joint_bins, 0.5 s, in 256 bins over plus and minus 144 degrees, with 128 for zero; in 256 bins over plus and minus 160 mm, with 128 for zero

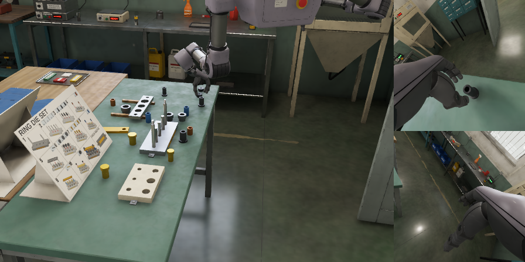R joints -13 69 127 43 -62 40, 449 -425 376, 0 0 -100, 100 0 0, 96, tips 15 -12 123, 26 105 124, 5 106 125, -16 106 122, -40 102 103. L joints 4 -5 88 31 -82 -77, 416 137 81, 0 0 -100, -26 97 0, 44, tips 15 -17 124, 23 -76 126, 5 -76 125, -11 -40 66, -27 -38 59. Torso joints 673. Base. Camera -1314 820 869, 82 -31 -48, -35 -94 2

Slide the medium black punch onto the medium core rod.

128 128 128 128 128 128 255 128 128 128 128 128 128 128 128 128 128 128 128 128 128 128 128 128 124 128 131 126 93 128 124 128 127 132 128 128 132 128 128 128 128 128 128 128 128 128 128 128
